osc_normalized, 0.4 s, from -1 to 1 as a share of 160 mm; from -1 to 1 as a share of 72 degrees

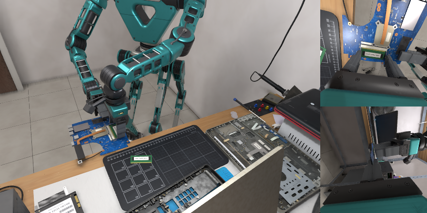R 547 20 758, 69 73 -3, 1 4 100, 4. L 594 93 774, -4 -6 -100, -68 -73 7, 69. Camera 1094 399 1319, -75 -23 -62, -31 95 4

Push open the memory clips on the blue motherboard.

[0.000, 0.000, 0.000, 0.000, 0.000, 0.000, 0.99, 0.024, 0.027, -0.001, -0.005, 0.003, 0.001, -0.47]
